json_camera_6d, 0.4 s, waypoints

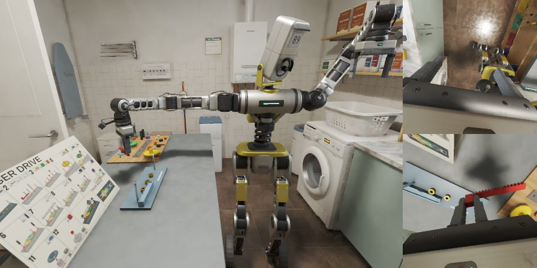R -343 74 903, 3 95 32, -62 -23 75, 17. L 656 -232 765, 3 95 31, -100 0 10, 110. Base. Camera 507, -3 -95 -32
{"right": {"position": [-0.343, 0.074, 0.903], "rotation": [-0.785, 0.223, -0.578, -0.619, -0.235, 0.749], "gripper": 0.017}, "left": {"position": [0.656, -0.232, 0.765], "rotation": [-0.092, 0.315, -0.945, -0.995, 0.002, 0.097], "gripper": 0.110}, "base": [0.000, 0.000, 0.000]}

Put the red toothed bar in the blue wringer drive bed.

{"right": {"position": [-0.292, 0.108, 0.797], "rotation": [-0.976, 0.102, -0.195, -0.217, -0.300, 0.929], "gripper": 0.000}, "left": {"position": [0.656, -0.233, 0.765], "rotation": [-0.092, 0.316, -0.944, -0.995, 0.001, 0.097], "gripper": 0.110}, "base": [0.000, 0.000, 0.000]}
